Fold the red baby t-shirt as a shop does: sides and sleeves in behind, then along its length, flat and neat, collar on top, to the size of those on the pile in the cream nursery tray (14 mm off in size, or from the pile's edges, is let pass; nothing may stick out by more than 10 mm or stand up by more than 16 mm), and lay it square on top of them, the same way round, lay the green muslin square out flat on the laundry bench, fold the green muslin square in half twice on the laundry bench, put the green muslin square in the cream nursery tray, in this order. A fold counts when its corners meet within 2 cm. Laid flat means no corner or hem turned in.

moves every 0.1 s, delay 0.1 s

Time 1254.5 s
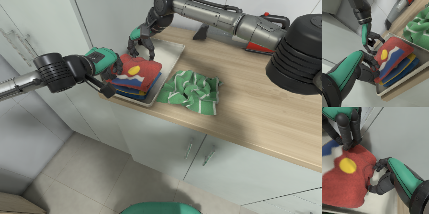C552 R482587381505599509412500547056t515512624i524584625m507582625r490540566l478539560e557535305 L460586354497590543457538418004t516462623i524443625m506443625r491459564l479460558e381550263 E500546

R501502502500500500500t500497500i500504500m500503500
R501502502m500502500
R501502502
hold
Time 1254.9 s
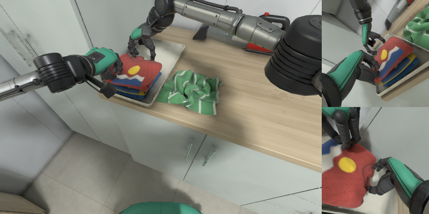C552 R482587382505599509411500546061t515510624i524587625m507585625r490540566l478539560e557535305 L460586354498590543457538418004t516462623i524443625m506443625r491459564l479460558e381550263 E500546

R500502501i500501500
Ri500500501
hold
Ri500499500
hold
Rt500504500i500501500m500498500r500500499l501500499
R501498500t501510499i499498500m500495499r500500497l501500498
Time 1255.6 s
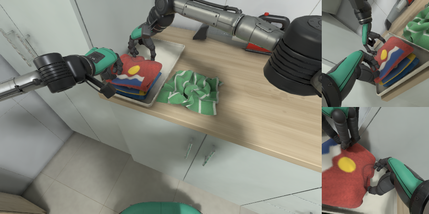C552 R483587382504599510411499547062t515509624i524587625m507585625r490540566l478539560e557536305 L460586354498590543457538418004t516462623i524443625m506443625r491459564l479460558e381550263 E500546

R501494500t501512499i499496500m500494499l501500497
R500491501t500507500r500500497
R499489500i500496500m500497500r500500497l501500497
R499488499t499489501i501501500m500506501r500500502l500500502
